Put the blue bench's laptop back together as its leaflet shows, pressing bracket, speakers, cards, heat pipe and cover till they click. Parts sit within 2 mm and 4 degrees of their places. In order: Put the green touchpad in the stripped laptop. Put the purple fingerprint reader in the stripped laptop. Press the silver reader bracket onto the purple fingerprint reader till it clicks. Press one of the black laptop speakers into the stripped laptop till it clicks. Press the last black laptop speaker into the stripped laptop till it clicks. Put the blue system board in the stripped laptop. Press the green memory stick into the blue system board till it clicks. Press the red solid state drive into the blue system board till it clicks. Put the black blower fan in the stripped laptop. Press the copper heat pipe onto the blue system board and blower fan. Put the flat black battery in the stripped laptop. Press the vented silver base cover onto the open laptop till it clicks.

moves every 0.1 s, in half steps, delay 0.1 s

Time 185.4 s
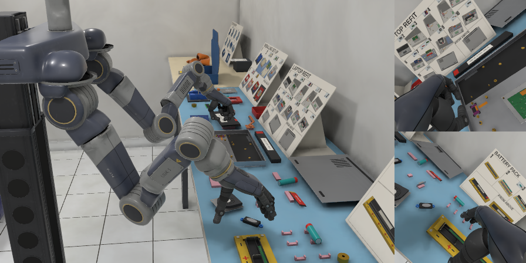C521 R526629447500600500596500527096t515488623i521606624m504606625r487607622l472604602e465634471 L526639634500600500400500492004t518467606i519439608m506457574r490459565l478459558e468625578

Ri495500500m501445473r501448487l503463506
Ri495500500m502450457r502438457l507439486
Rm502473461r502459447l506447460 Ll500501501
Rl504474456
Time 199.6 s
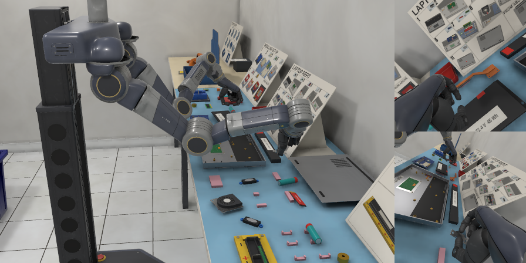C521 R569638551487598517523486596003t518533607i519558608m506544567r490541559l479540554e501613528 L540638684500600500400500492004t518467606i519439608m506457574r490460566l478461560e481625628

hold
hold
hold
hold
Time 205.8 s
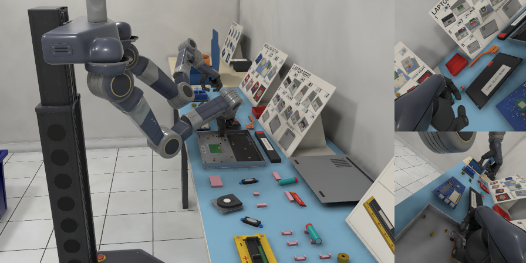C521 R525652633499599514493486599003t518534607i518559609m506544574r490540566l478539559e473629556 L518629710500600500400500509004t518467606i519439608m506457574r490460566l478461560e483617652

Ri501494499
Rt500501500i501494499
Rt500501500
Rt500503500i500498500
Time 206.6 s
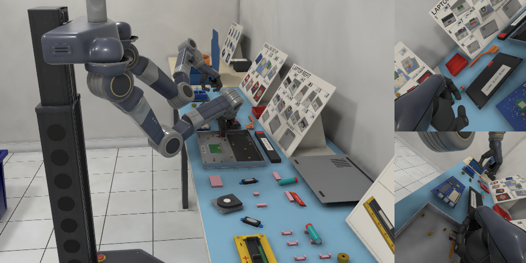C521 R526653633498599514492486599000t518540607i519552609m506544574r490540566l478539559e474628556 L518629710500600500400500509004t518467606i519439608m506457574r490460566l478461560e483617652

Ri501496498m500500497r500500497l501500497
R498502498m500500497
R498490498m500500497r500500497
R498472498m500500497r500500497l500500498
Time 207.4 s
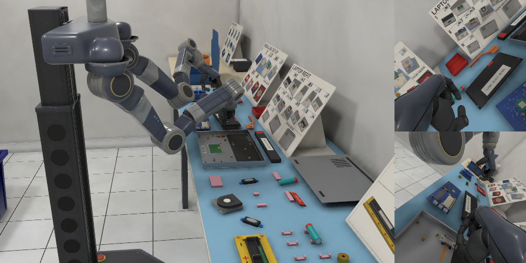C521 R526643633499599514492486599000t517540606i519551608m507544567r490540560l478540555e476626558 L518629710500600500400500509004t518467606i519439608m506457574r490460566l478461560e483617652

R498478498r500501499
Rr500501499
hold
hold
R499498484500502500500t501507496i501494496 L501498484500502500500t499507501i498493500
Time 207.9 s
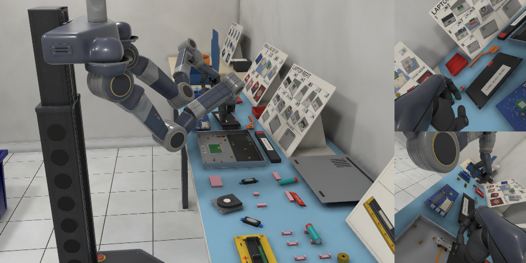C521 R526639633498599514492486599000t517540606i519551608m507544567r490542559l478541554e477624559 L518629710500600500400500509004t518467606i519439608m506457574r490460566l478461560e483617652

R500496466t502512492i503489492 L502500466500506500500e505506478
R503496442500504500500t503516489i504485489m500501498r500501499l501500499 L507502442500512500500i499494500e502512462
R506496422498508500500r500501498l500501498 L512504419500516498500t500502500e498520452
R505494408498508502500m500501497r500501498l500501498 L513504407498518498500e488530451
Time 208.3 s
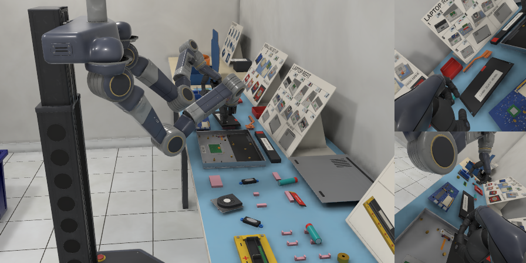C521 R527638622499599513496487599000t518540606i519550607m507545565r490542558l478541553e476628553 L520630698500600500401500517015t517474607i517432608m506457574r490460566l478461560e483620644

R507494400498508502500r500501498l500501498 L513504403498520500500e455550476
R507492398496508500500 L515506397498522500500e437556489
R505492396496508500500m500500499 L515508393498522500500e451544478
R507494396496508502500 L515506393498522498500
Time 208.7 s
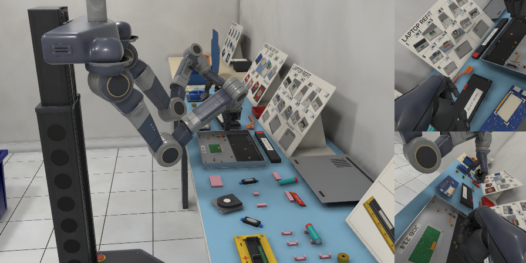C521 R529637602500599512502488599000t518540606i519550607m507545563r490543556l478542551e474632547 L523631678500600499405500531015t517474607i517432608m506457574r490460566l478461560e475628640

R509494393496510502500 L517506393496522498500
R509494391496510502500e501506478 L517506393496522498500
R507492394496508502500 L517506393498520498500
R507492396496508500500 L515506395498520498500
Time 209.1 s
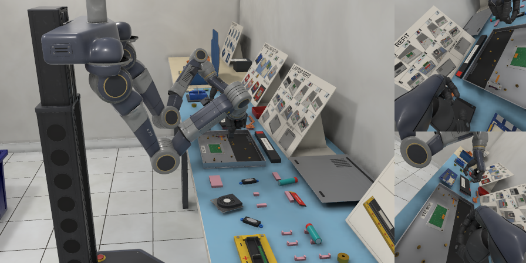C521 R531635576499600510510491599000t518540606i519550607m507545563r490543556l478542551e474635539 L528633651501600497412502548015t517474607i517432608m506457574r490460566l478461560e468635629

R507492396496508500500e514502455 L515506395498522500500
R507494396496508502500e516502421 L515506395498522500500
R509494393496508502500e513502399 L515506393498522498500
R507494394498510500500e507498398 L517506393498522496500
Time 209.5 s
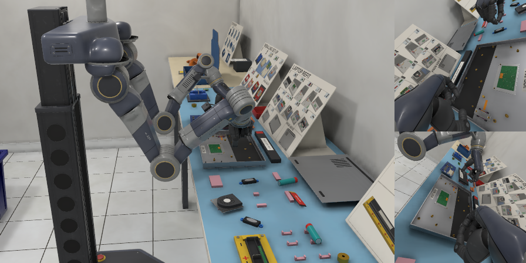C521 R533634555499600507516493598000t518540606i519550607m507545563r490543556l478542551e476635529 L531634631501600496420503560015t517474607i517432608m506457574r490460566l478461560e465636624

R507492396498510500500e501492404 L517506395498522498500
R507492396496510500500e500486412 L515506397498522498500
R507492396496510500500e496482418 L515506397498520498500
R507492396498508500500e494478424 L515506397498520498500
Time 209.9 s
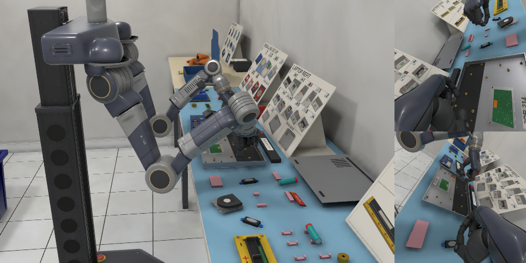C521 R535633532500600505523495597000t518540606i519550607m507545563r490543556l478542551e476634508 L535636607501600495432504573015t517474607i517432608m506457574r490460566l478461560e464636618

R507492396498508500500e495476430 L515506395498522496500
R507494396496510500500e493474434 L515506395498522496500
R507492398496510500500e495472438 L515506397498520498500
R507492400498510500500e493468438 L517506399498520498500
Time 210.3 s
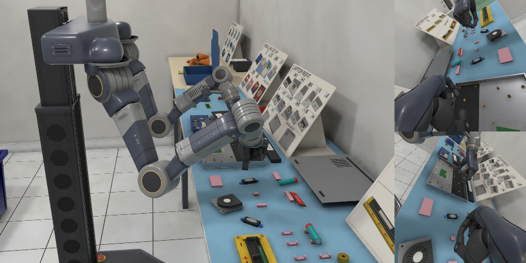C521 R537632508500600504530497595000t518540606i519550607m507545563r490543556l478542551e474629492 L539638583501600494445506583015t517474607i517432608m506457574r490460566l478461560e465634613

R507492400498508500500e487460431 L517506397498522496500
R507492398496508500500e480450425 L515506397498522496500
R507492398496510500500e478446427 L513506397498522496500
R505492406498510498500e477444433 L515506399496520496500
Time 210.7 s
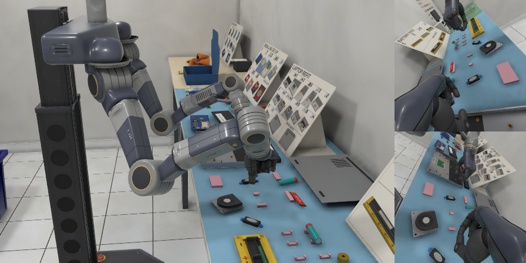C521 R539630481499600502538499593000t518540606i519550607m507545563r490543556l478542551e470617473 L543640556502600493462507592015t517474607i517432608m506457574r490460566l478461560e471628604

R504492418498508498500e483446447 L515506403498520496500
R503494440498506500500e494462468 L512514419498516498500
R502494462 L509526441498512498500
R499496484 L507532472498506498500
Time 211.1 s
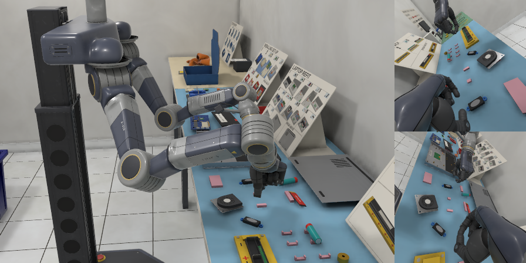C521 R540629467499600501542499591000t518540606i519550607m507545563r490543556l478542551e467609465 L546643539501600492473508596015t517474607i517432608m506457574r490460566l478461560e476622599

R498496498498500498500 L502530494498502498500
L498518502
hold
hold
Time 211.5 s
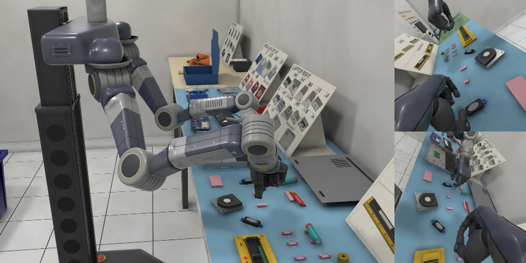C521 R540629466500600500542500591000t518540606i519550607m507545563r490543556l478542551e467608465 L547648536502600492475509596015t517474607i517432608m506457574r490460566l478461560e476621598

L498500502
hold
R498498504 L498498504
R498498506 L496498506
R498498506
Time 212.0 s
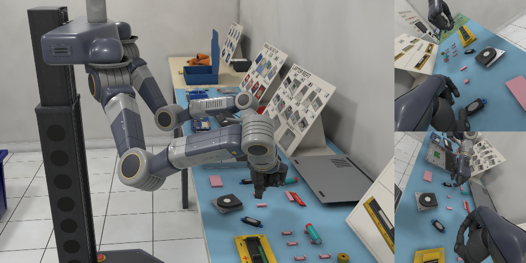C521 R540629466500600500542500591000t518540606i519550607m507545563r490543556l478542551e467608465 L547648537502600492475509596015t517474607i517432608m506457574r490460566l478461560e476622598

hold
hold
L490506500
L480514499
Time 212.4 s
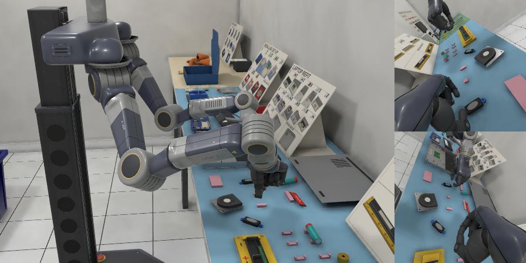C521 R540629467500600500542500591000t518540606i519550607m507545563r490543556l478542551e468609465 L547648537502600492475509596015t517474607i517432608m506457574r490460566l478461560e475623598

L478524499500498500500
L484530499
L490528500
L496520502
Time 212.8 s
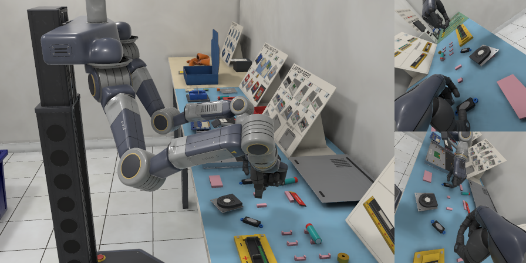C521 R540629467500600500542500591000t518540606i519550607m507545563r490543556l478542551e468609465 L543654536502600492474509596015t517474607i517432608m506457574r490460566l478461560e471626599

L498510502
hold
hold
Lt500495500i500504500
Li500505500
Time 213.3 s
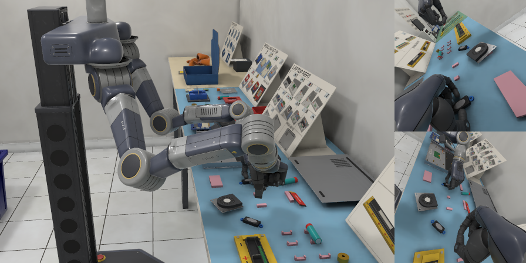C521 R540629467500600500542500591000t518540606i519550607m507545563r490543556l478542551e468609465 L543656536502600492474509596015t517474607i517432608m506457574r490460566l478461560e471626600

Li500505500
Li501505500
Li501505500
Lt500501499i500501499
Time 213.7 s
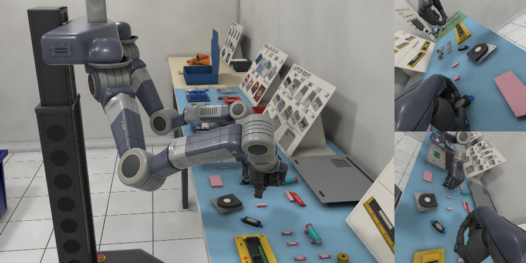C521 R540629467500600500542500591000t518540606i519550607m507545563r490543556l478542551e468609465 L543656536502600492474509596008t517469607i518437608m507457574r490460566l478461560e471626600

L498500502t500500498i500502498m500500499r500500499l501500499
Lt500498498i500502498m500500497r500500497l501500497
Lt501497499i501503499
Lm500500497r500500497l501500497
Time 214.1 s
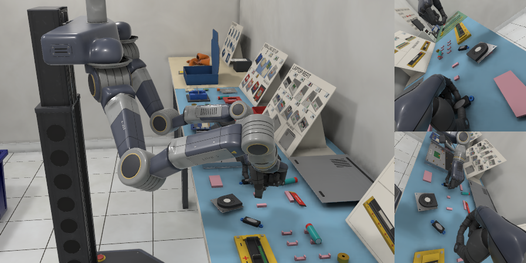C521 R540629467500600500542500591000t518540606i519550607m507545563r490543556l478542551e468609465 L543656536502600492474509596008t517470606i518439607m507457573r490460565l479461558e471626600

Lm500500497r500500497
Lm500500497l500499498
Lm500500497r500499498
L498498500
